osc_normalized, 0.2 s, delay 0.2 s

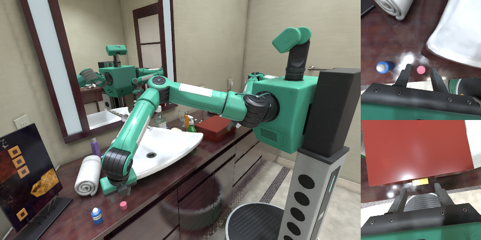R 365 31 87, 41 11 -90, 24 -97 -1, 64. L 204 797 64, 38 1 -93, 2 -100 0, 46. Base. Camera -372 865 569, 80 -48 -37, -53 -85 -4

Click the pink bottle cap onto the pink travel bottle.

[0.000, 0.000, 0.000, 0.000, 0.000, 0.000, -0.17, 0.000, 0.000, -0.092, -0.008, 0.003, -0.001, 0.16, 0.000, 0.000, 0.000]
